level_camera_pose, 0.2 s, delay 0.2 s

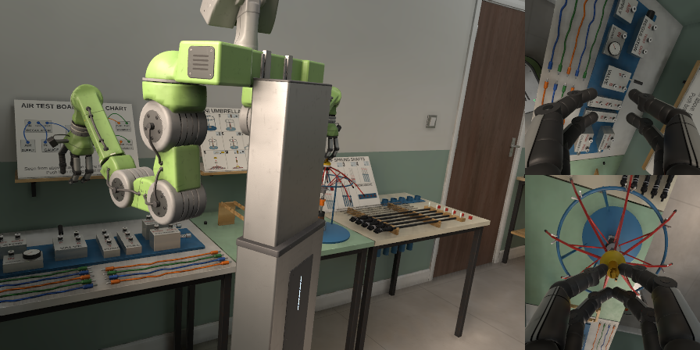R 291 291 1736, 0 100 0, 72 0 -69, 11, tips 18 -12 147, 18 15 146, -18 5 147, -18 -7 146. L -557 314 1216, -28 93 24, -71 -37 60, 40, tips 18 28 147, 18 -28 146, -18 -28 147, -18 28 146. Base. Camera 639, 2 22 98, 100 -7 0
R573573684500600500572500431011t500500500i500500500m500500500r500500500 L361578554472593524429463560040t500500500i500500500m500500500r500500500 B500500500

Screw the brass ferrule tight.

R572573685500600500557500418000t500518491i500474487m500478486r500523486
